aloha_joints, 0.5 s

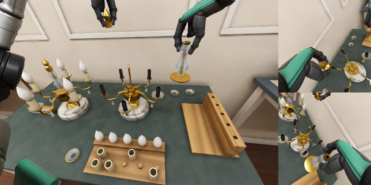R joints 121 22 -86 78 105 -69 5, 549 43 385, -1 0 -100, 59 81 0, 25, tips 15 28 124, 24 68 125, 6 68 125, -10 42 56, -22 42 51. L joints 105 55 -48 84 78 -102 13, 541 326 463, 0 0 -100, -98 20 0, 19, tips 15 -30 124, 24 -64 125, 6 -62 125, -10 -43 56, -22 -42 51. Torso joints 219. Base. Head 23 32. Camera 151 35 518, 69 33 -64, 38 -92 -6
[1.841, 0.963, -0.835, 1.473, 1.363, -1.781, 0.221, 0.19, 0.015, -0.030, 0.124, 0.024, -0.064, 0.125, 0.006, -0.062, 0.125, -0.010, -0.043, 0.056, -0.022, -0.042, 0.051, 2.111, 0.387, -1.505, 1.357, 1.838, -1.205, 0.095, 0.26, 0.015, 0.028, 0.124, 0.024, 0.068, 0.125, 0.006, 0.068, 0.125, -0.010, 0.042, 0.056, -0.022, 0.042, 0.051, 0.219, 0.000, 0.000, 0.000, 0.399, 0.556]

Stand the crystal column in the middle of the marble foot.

[1.840, 0.963, -0.835, 1.474, 1.363, -1.781, 0.223, 0.04, 0.017, -0.043, 0.121, 0.022, -0.056, 0.123, 0.006, -0.058, 0.123, -0.010, -0.043, 0.055, -0.021, -0.041, 0.052, 2.208, 0.034, -1.580, 0.893, 1.775, -1.244, 0.286, 0.11, 0.016, 0.045, 0.119, 0.023, 0.059, 0.123, 0.006, 0.059, 0.122, -0.011, 0.042, 0.056, -0.022, 0.042, 0.051, 0.220, 0.000, 0.000, 0.000, 0.399, 0.556]
